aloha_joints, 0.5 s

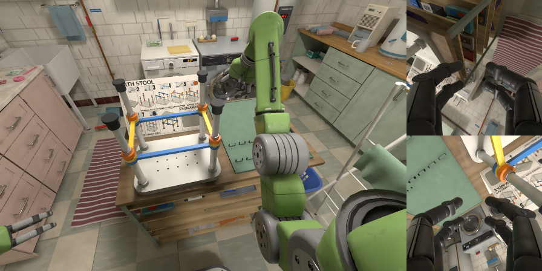R joints 11 30 85 18 63 -139 -13, 651 -264 330, 44 8 -89, 43 85 29, 34, tips 18 -25 147, 18 25 147, -18 25 147, -18 -25 146. L joints 64 -28 86 52 106 -144 -72, 393 436 98, 57 -42 -70, 4 87 -49, 34, tips 18 25 146, 18 -25 146, -18 -25 147, -18 25 147. Torso joints 666. Base. Head -13 46. Camera 111 -17 674, 68 -16 -72, -23 -97 0
[1.117, -0.492, 1.508, 0.902, 1.843, -2.516, -1.256, 0.27, 0.018, 0.025, 0.146, 0.018, -0.025, 0.146, -0.018, -0.025, 0.147, -0.018, 0.025, 0.147, 0.190, 0.526, 1.489, 0.317, 1.097, -2.421, -0.221, 0.27, 0.018, -0.025, 0.147, 0.018, 0.025, 0.147, -0.018, 0.025, 0.147, -0.018, -0.025, 0.146, 0.666, 0.000, 0.000, 0.000, -0.235, 0.800]

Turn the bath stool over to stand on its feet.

[0.935, -0.410, 1.479, 0.769, 2.079, -2.307, -0.946, 0.27, 0.018, 0.025, 0.147, 0.018, -0.025, 0.147, -0.018, -0.025, 0.147, -0.018, 0.025, 0.147, 0.578, 0.041, 1.639, 0.284, 1.861, -2.230, -0.441, 0.27, 0.018, -0.025, 0.147, 0.018, 0.026, 0.147, -0.018, 0.024, 0.147, -0.018, -0.025, 0.146, 0.663, 0.000, 0.000, 0.000, -0.236, 0.800]
